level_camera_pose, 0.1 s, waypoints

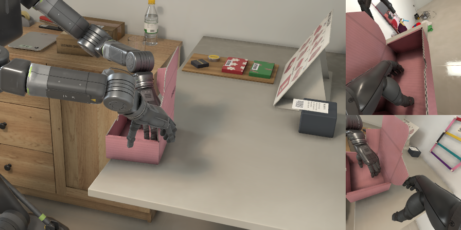R -40 703 1228, -10 97 23, 85 -3 52, 84, tips 15 -3 124, 21 96 125, 4 96 125, -12 96 122, -28 96 107. L -59 822 1469, -1 100 1, -34 -1 94, 80, tips 15 1 124, 21 -94 125, 4 -94 125, -13 -94 122, -27 -92 108. Base. Camera 1680, 2 46 89, 100 -4 0
R490676557490597523585497552084t500500500i500500500m500500500r500500500l500500500 L485705617499600501466499594080t500500500i500500500m500500500r500500500l500500500 B500500500

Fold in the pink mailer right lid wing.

R490676560490597523585496552085t500499500i500501500m500501501r500499500l500501499 L485709617499600501465499594080i500499500l499497499
